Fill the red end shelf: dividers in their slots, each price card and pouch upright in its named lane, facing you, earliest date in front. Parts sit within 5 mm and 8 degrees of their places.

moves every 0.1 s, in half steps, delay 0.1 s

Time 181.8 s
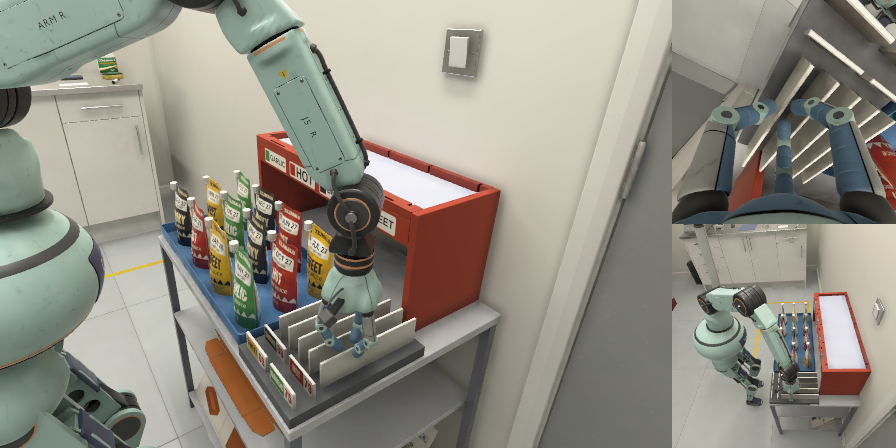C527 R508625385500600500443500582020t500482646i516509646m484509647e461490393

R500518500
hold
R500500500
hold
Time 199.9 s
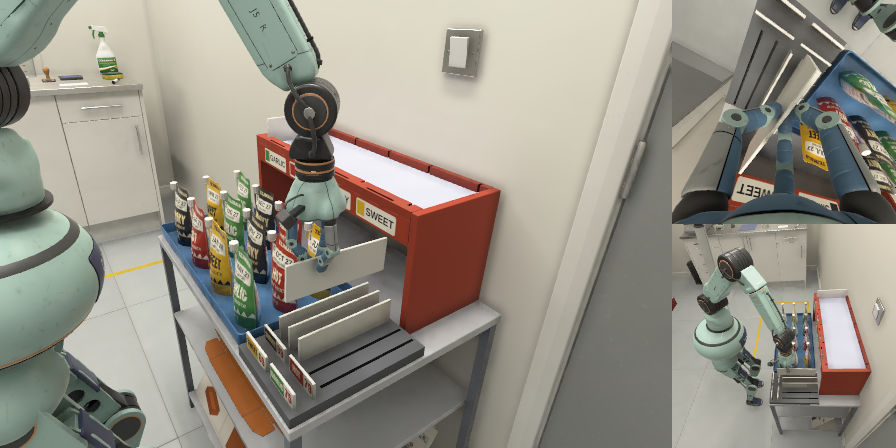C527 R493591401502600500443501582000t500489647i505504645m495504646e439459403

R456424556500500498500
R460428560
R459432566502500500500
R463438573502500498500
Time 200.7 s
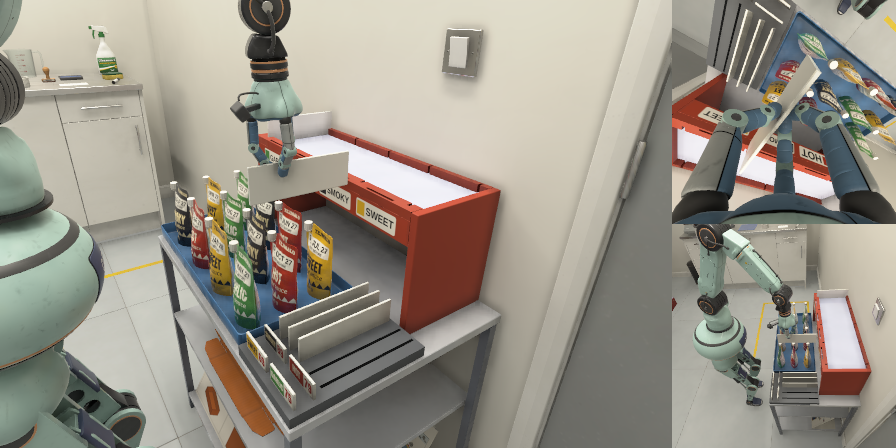C527 R476561431506600501443503582000t500489647i505504645m495504646e410441411

R492472600
R498480600502500498500
R504486601
R508490605502500498500
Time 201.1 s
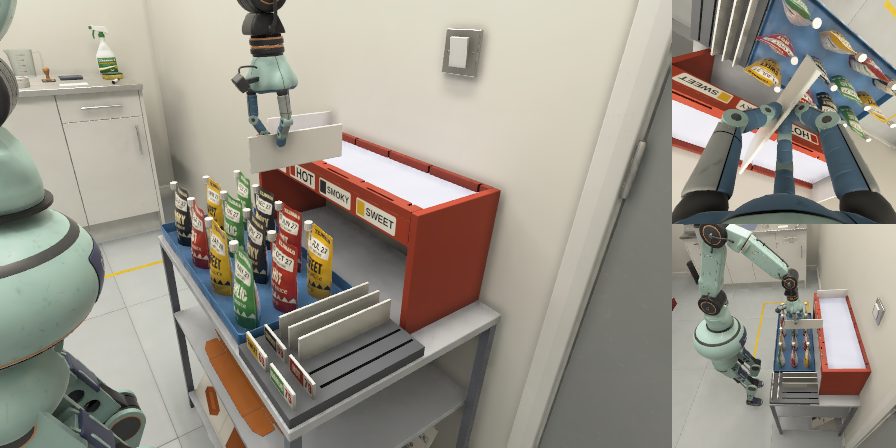C527 R473555452507600501443503582000t500489647i505504645m495504646e408441417

R512496606502500498500
R514498604
R516502602502498496500
R518506602
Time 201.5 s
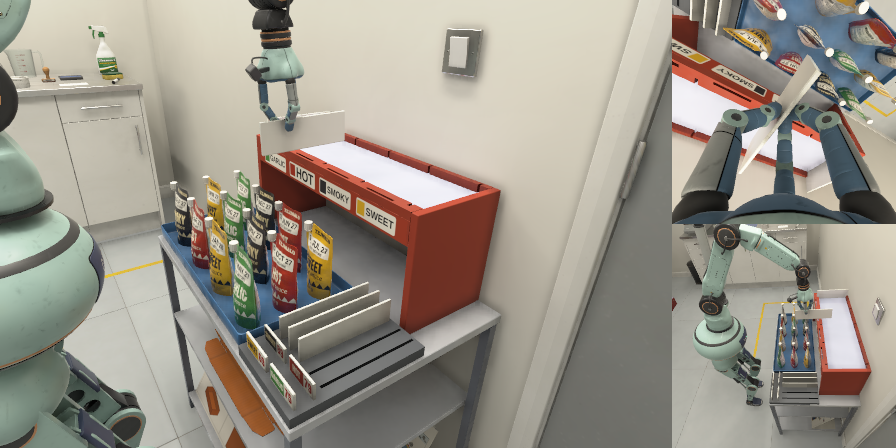C527 R475554475508600501443504582000t500489647i505504645m495504646e413446427

R522508603
R524510599502500498500
R525512597
R526514599502500496500
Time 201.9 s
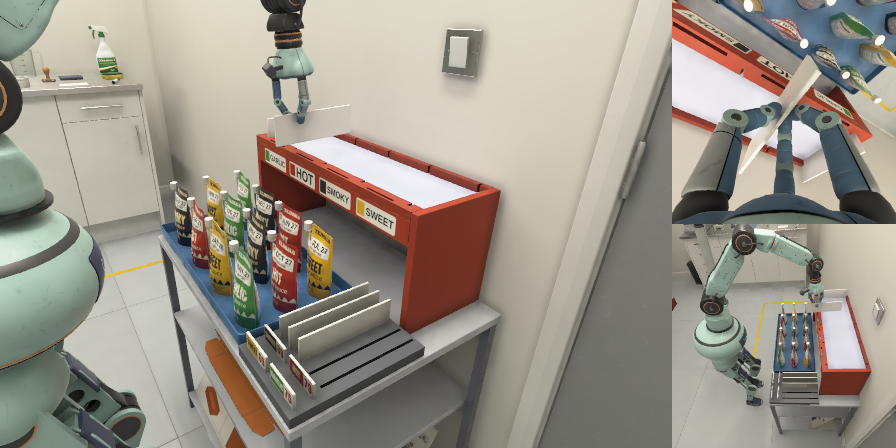C527 R480555498510599502442504582000t500489647i505504645m495504646e419456440

R525514589
R519514568
R516514546
R508516521
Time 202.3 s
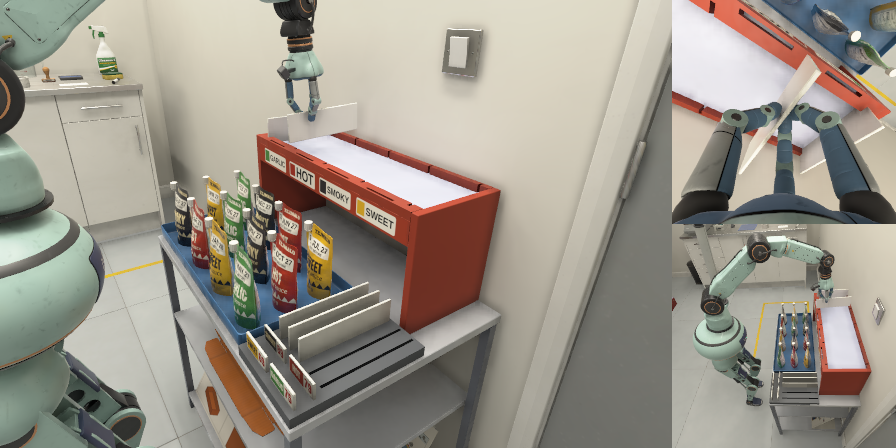C527 R485558517511599502443505582000t500489647i505504645m495504646e424469452

R501514506
hold
R500500500
hold
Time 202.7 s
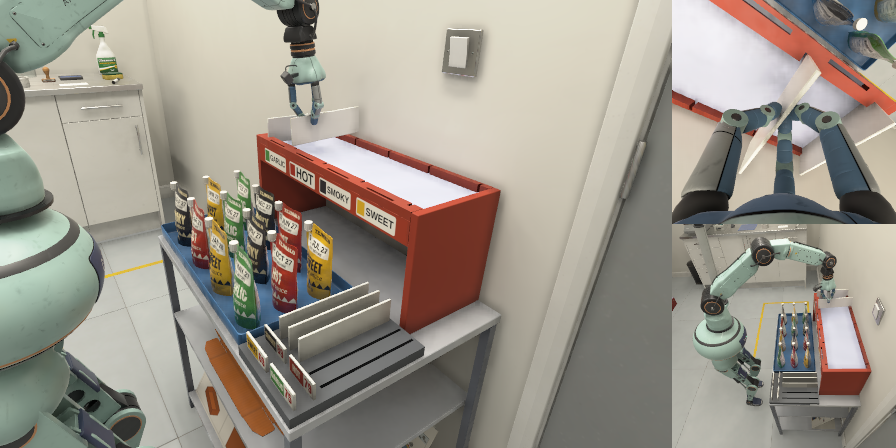C527 R486561520511599503443504582000t500489647i505504645m495504646e425472454

hold
hold
R504500498
R506502499502500500500
R504504500
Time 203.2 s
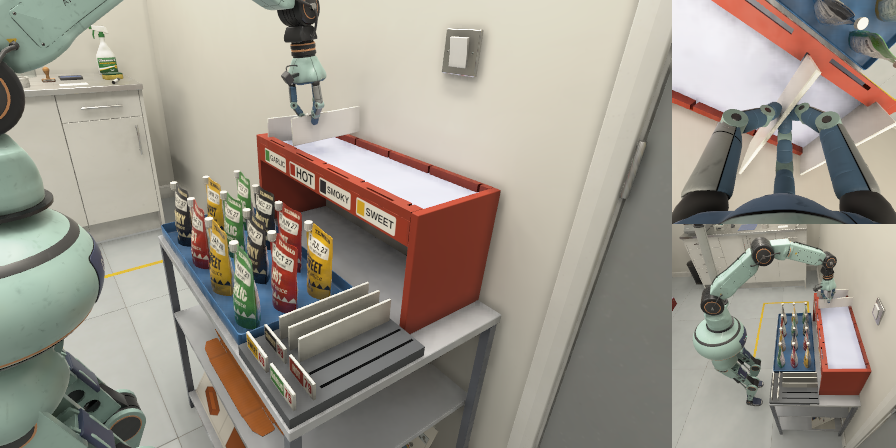C527 R486561520511599503443504582000t500489647i505504645m495504646e426472454

R500506500
R498508500500500498500
R498510500
R498510500
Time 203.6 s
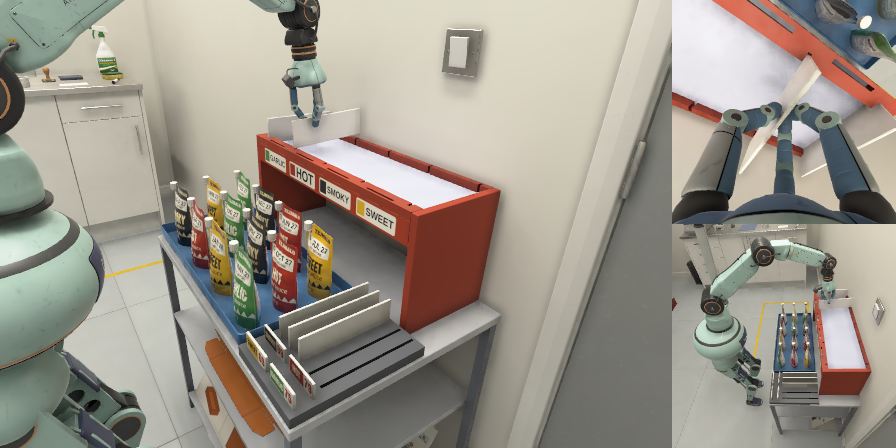C527 R487563520512599504443504582000t500489647i505504645m495504646e426473454

R498510498500500502500
R500508498498500504500
R502510500498500504500
R504516504498500504500
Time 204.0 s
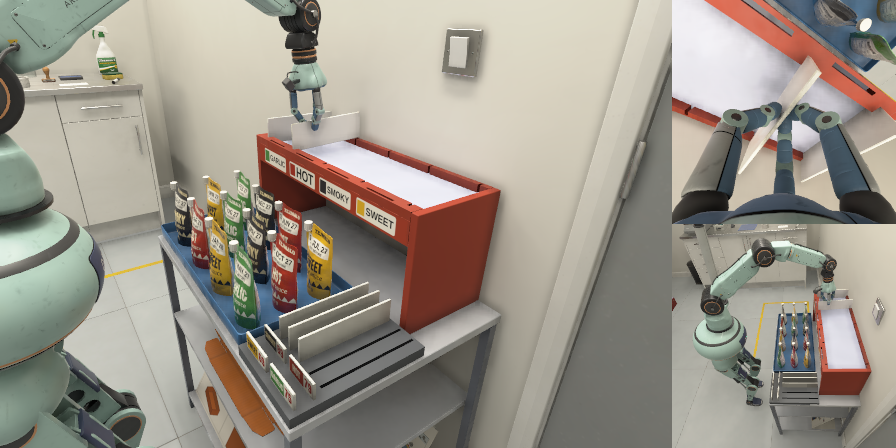C527 R486565520510599503443504582000t500489647i505504645m495504646e427474455

R506518505497500506500
R504514502
hold
hold
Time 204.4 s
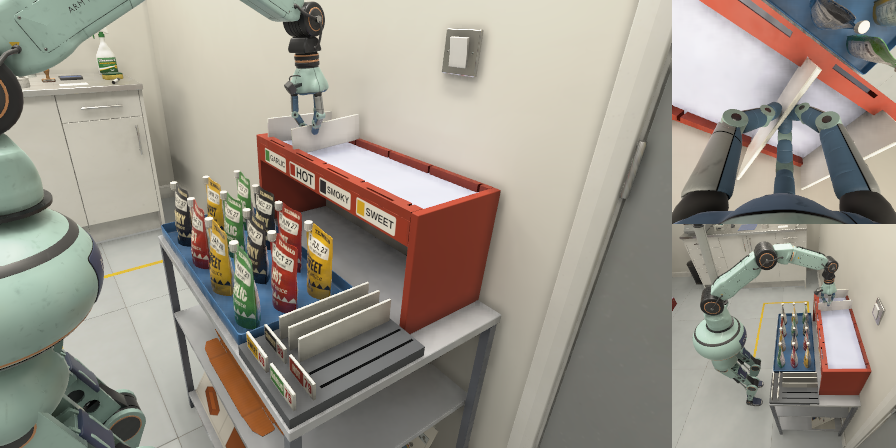C527 R486567520507600501442503582000t500489647i506505645m495504646e428478456

Rt500510495i489493493m511493492
Rt500499500i499500500m501500500
Rt500498500i502501500m498501500
Rt500496500i503502500m496502500
Rt500493500i507503500m492504500
Rt500492499i507503500m492504500
Rt500496500i506503501
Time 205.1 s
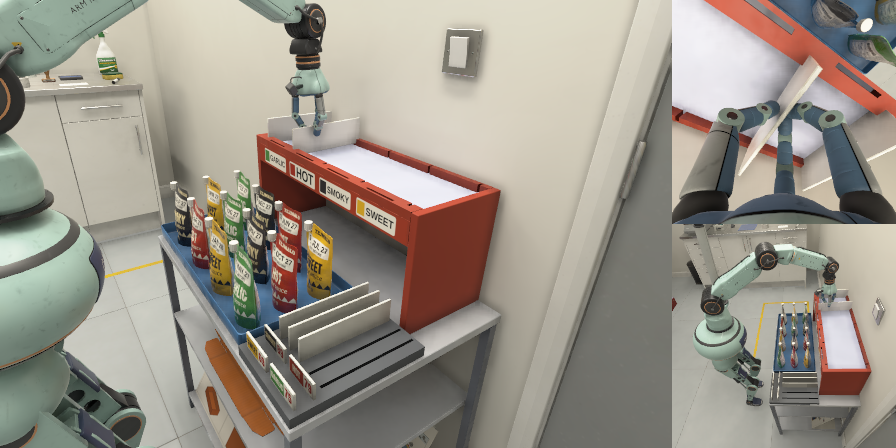C527 R487568520507600501442503582009t500484647i509507646m491507646e429478457

Rt500500499i504502501
R500490500t500502500m498500500
R500472500
R501458492i501500500
